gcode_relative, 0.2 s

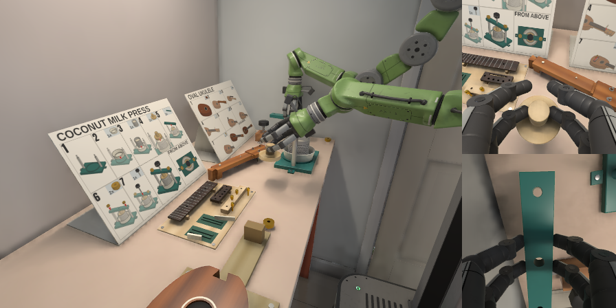R 545 -314 112, 0 0 -100, 15 99 0, 28, tips 18 -22 146, 18 22 146, -18 22 146, -18 -22 146. L 525 140 149, 79 13 -60, 16 -99 0, 17, tips 19 17 147, 18 -16 146, -18 -19 147, -18 19 147. Base. Camera 319 880 440, 38 -84 -40, -91 -41 -1

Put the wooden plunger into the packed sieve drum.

T1 G91 G1 X0.0 Y0.0 Z0.0 A0.0 B0.0 C0.0 S13.2
T2 G91 G1 X0.0 Y-0.1 Z0.3 A0.0 B0.0 C0.0 S16.8
T2 M100 (ring) 0.0 -1.8 -1.7
